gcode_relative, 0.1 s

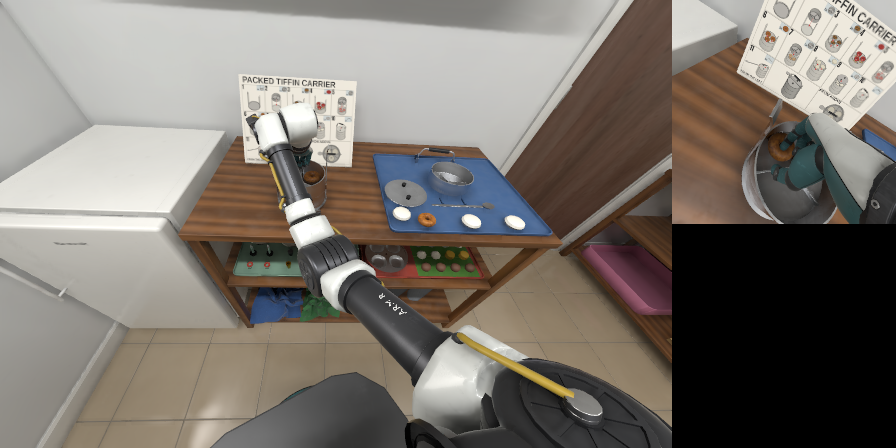R 710 -176 96, -1 19 -98, 91 -40 -8, 14, tips 15 26 124, 15 67 125, 7 43 74, -10 40 66, -21 39 60. Base. Head -25 40. Camera 137 -38 507, 60 -32 -73, -42 -91 6

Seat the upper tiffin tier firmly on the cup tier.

G91 G1 X-0.4 Y0.0 Z3.6 A0.2 B-0.1 C-0.5 S16.8
M100 (thumb) -0.1 -6.0 0.0
M100 (index) 0.1 6.7 0.0
